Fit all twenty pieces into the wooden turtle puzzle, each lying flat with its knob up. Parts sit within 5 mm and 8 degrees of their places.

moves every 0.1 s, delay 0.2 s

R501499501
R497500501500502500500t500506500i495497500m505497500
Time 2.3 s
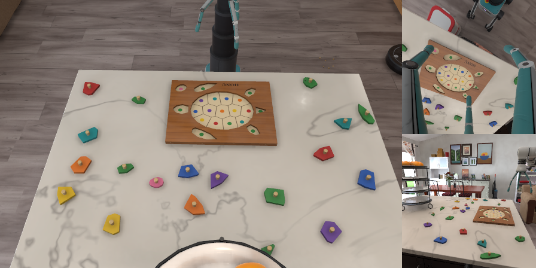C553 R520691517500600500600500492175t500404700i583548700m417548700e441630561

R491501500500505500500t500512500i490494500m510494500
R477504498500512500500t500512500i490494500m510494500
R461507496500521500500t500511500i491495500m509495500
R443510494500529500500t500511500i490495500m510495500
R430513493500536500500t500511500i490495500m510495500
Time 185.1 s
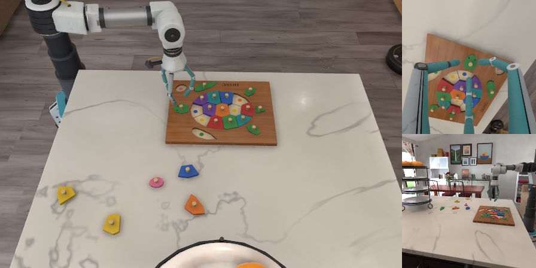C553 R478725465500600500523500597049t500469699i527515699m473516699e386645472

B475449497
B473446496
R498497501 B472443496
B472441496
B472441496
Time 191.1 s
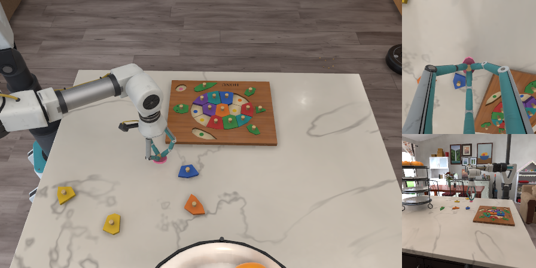C553 R467731410503600500532499595007t500490697i508505698m492505698e376647382

R512498587502489497500
R511499587502489497500
R511499587502489497500
R512499586502488497500
R512498587502488497500
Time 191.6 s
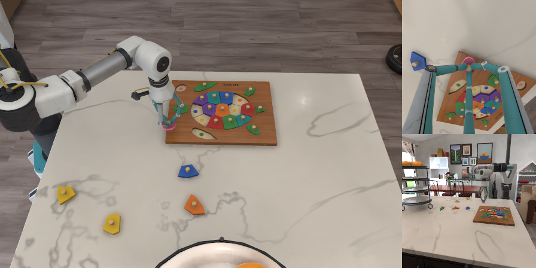C553 R472730445506600502516497599007t500490697i508505698m492505698e390650391

R512499586502488497500e540507542
R511502585501489497500e539509546
R511505581501489497500e536509547
R509510570501491497500e529510542
R507513556502492498500e522511535
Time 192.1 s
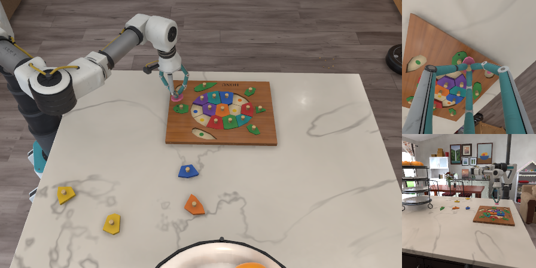C553 R477731476508600505501495600007t500490697i508505698m492505698e406654407

R504513537
R501511521501497499500
R500507510
hold
hold
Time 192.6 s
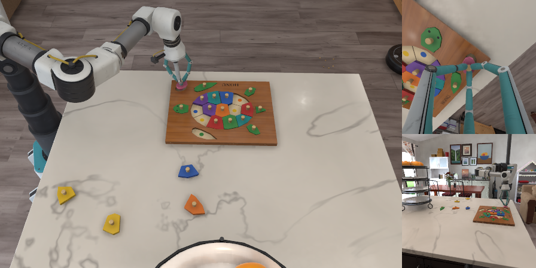C553 R480736498510599507491494599007t500490697i508505698m492505698e415658421

hold
R498499500t500525490
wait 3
R498501501500499501500
R498503501501499501500
R497505501502498502500
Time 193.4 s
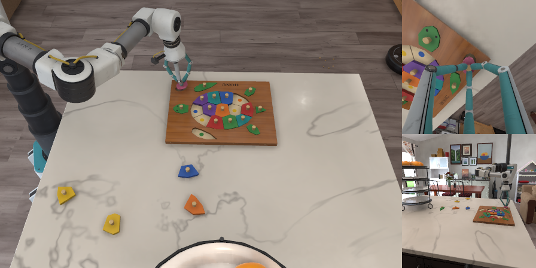C553 R480737498510599508491493599007t500490697i508505698m492505698e415658421

R498505501
R498504500
R497502499
R495501499
R495501499498500502500
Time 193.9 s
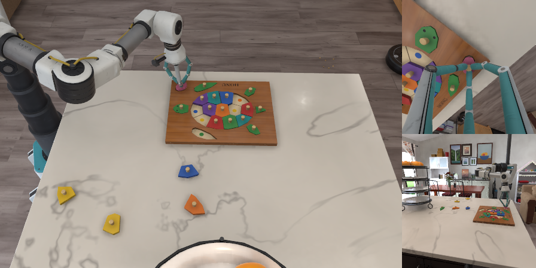C553 R480739498508599509489491599007t500490697i508505698m492505698e415659421

R497501500497500504500
R500502502496500505500
R501504502495500506500t500524490
R502504502495500506500
R501503502496500506500
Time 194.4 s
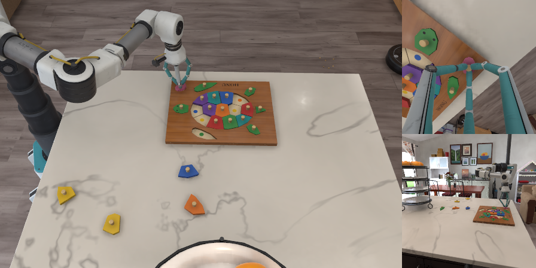C553 R479740498505600507489493599007t500490697i508505698m492505698e415659423

R500502502497500504500
Ri466478479m534478479
hold
hold
R499500500t500523491i467480481m533480481
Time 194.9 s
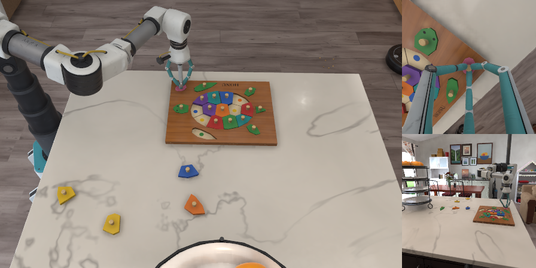C553 R479741498498600502489498599007t500490697i508505698m492505698e418660429

Rt500511496i484490492m516490492
R499499500t500499500i500500501m500500501
Ri501500500m499500500
Rt500499500i501501500m499501500
Rt500498500i501501499m499501499
R499497501t500497500i502501500m498501500
R498490501t500489501i510505501m489505501
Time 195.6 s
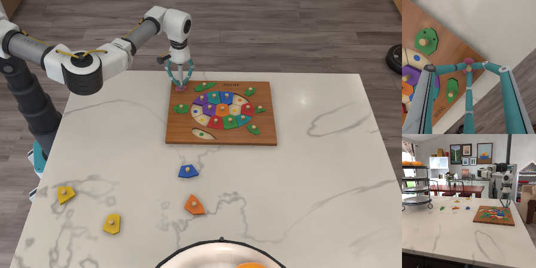C553 R480741498498600502489498599012t500487698i510507698m490507698e418660429

R498484500t500484501i515508501m485508501
R496482498t500486501i514507501m486508501
R493483494
R485484483i503502500
R475483470
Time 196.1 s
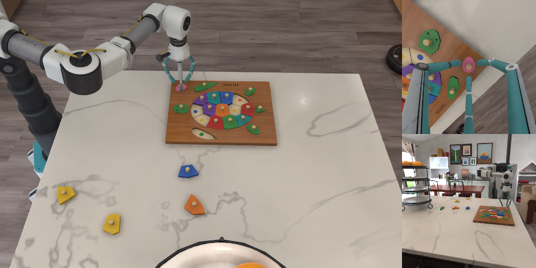C553 R479738498498600502489498599044t500471699i524514699m476514699e418658428

R463485454e471489449
R453489442e460489439
R447494434e451487434
R444497432499500500500
R443498431
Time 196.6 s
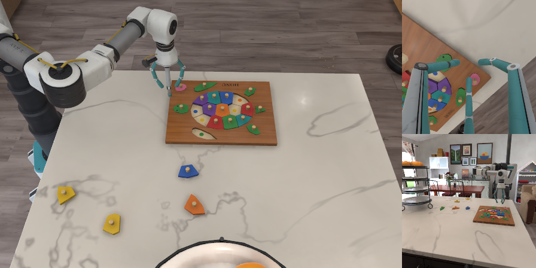C553 R470733485499600502489498599049t500469699i527516699m473516699e410655413

R442498431
R442498430
R443498430
R443498431
R443498431499500500500
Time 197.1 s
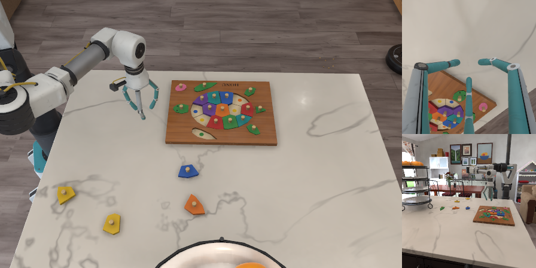C553 R446732453499600501489498599049t500469699i527516699m473516699e386650388

R443499431
R443498430
R443498430e415475486
R443498430e416477493
R443499431e418479499
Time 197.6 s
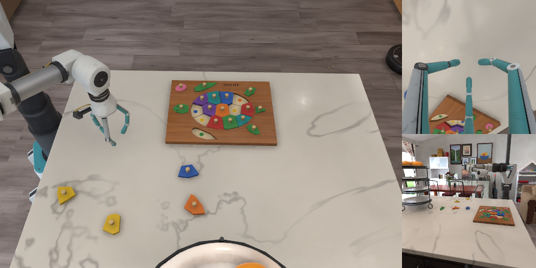C553 R424732424500600501489499599049t500469699i527516699m473516699e353641374

R443500431499500500500e422478505
R444502432e427481509
R447505435e436484512
R454510444e451489511
R463513455e466494509
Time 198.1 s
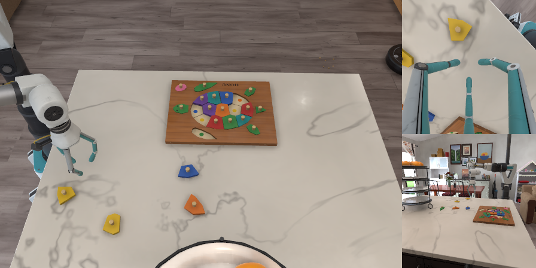C553 R402733396500600501489499599049t500469699i527516699m473516699e320631373

R476514471e482496505
R486512484
R494507493
R498503498
hold
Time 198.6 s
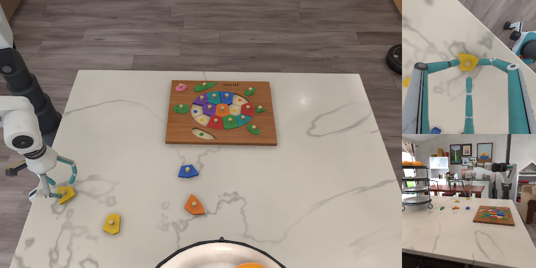C553 R390738381500600501489499599049t500469699i527516699m473516699e305628376

hold
hold
hold
hold
R501499502
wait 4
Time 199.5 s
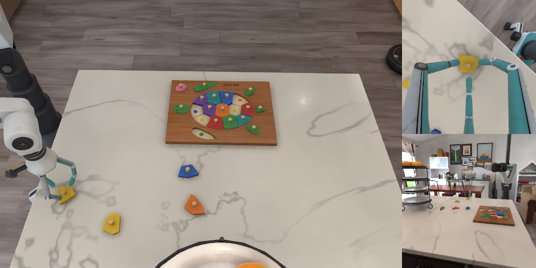C553 R390738380500600500489500599049t500469699i527516699m473516699e305628376

R501505501t500504500i496497500m504497500
R502511500t500510500i491494500m509495500
R503514500t500511500i490494500m510494500
R502513501t500511500i490494500m510494500
R501508501t500511500i490494500m510494500
R500504501t500503499i495497498m505497498
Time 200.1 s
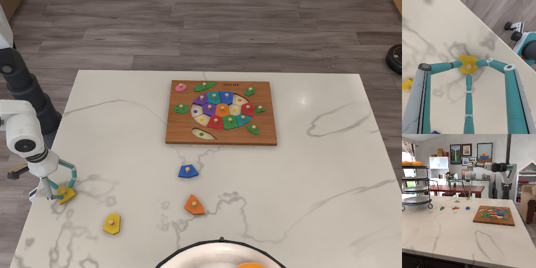C553 R391741380500600500489500599031t500478699i519511699m481511699e307628376

Rt500513495i483490493m517490493
Rt500502501i498499501m502499501
Rt500508498i490495497m510495497
R500498502t500518493i476486489m524486489
R500491502t500527487i465480480m534480480
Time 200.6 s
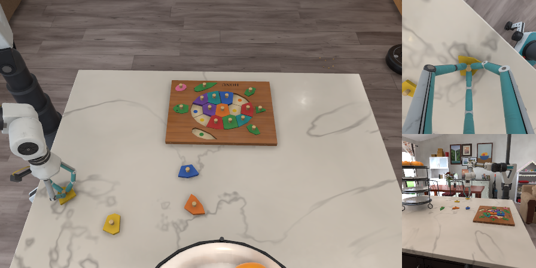C553 R391744380500600500489500599009t500488697i509505697m491505697e308629375

R502482503t500523490i468482483m531482483e495501501
R508470507499499500500t500523490i468481482m531481482
R517464513499498500500t500524490i466480480m533480481
R533468524499496501500i465479479m534480480
R547477533500494502500e548510489
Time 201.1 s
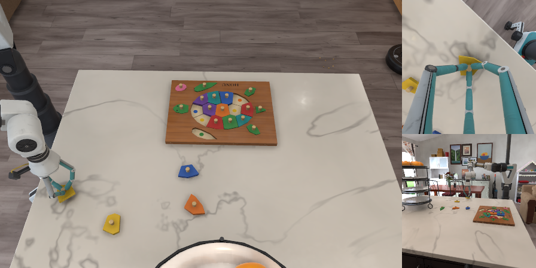C553 R392739381500600500489500599007t500490697i509506698m492505698e307628376

R560487541500493502500t500525489e566518487
R567494546500492502500e579522490
R571497549499491502500e584523494
R572499551499491502500e589525501
R572499551499491502500e589526508
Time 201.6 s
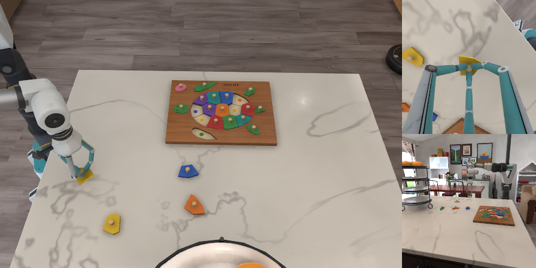C553 R409731393498600499482500598007t500490697i509505698m492505698e325632372

R572498551499491502500
R571498551499491502500
R571498551498491501500
R571499551498491501500
R571499551498491501500
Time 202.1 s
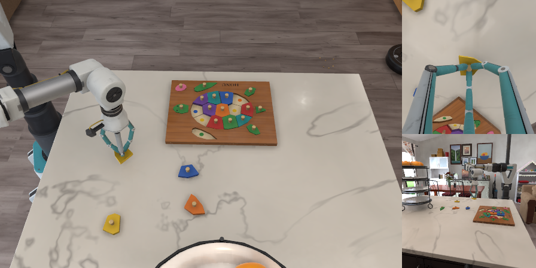C553 R438731413494600497469501595007t500490697i509505698m492505698e360642376

R571499551499491501500e576518548
R570498551499491501500
R570497551498491501500t500524490i464480479m535481480
R570498550498491501500
R569501550498492501500
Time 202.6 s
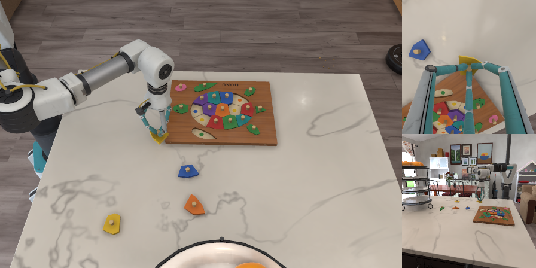C553 R467731433492600495458501591007t500490697i509505698m492505698e392651393

R566505547498492500500
R556509541498493500500
R544512533498494499500
R528513521499496499500
R515511511
